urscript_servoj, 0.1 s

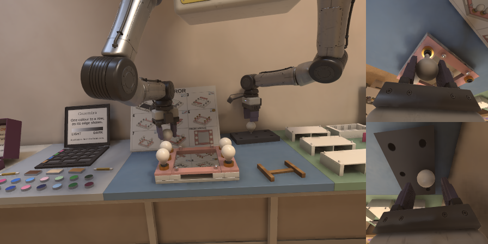R joints 29 16 -61 81 33 -84 -57, 439 -65 98, 0 0 -100, 94 34 0, 60. L joints -42 8 1 126 7 -84 40, 134 273 110, 0 0 -100, 59 -81 0, 43. Torso joints 647. Base. Camera -656 9 361, 94 23 -24, 22 -97 -8
servoj([0.5056, 0.2788, -1.0690, 1.4212, 0.5757, -1.4661, -0.9975]) # right
rq_move(93) # right
servoj([-0.7356, 0.1458, 0.0258, 2.1997, 0.1243, -1.4635, 0.6915]) # left
rq_move(137) # left
set_torso([0.647])
set_base([0.000, 0.000, 0.0000])

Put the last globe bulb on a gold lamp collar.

servoj([0.4920, 0.2544, -1.0809, 1.3354, 0.5589, -1.3960, -1.0191]) # right
rq_move(101) # right
servoj([-0.7321, 0.1417, 0.0199, 2.1904, 0.1177, -1.4572, 0.6927]) # left
rq_move(144) # left
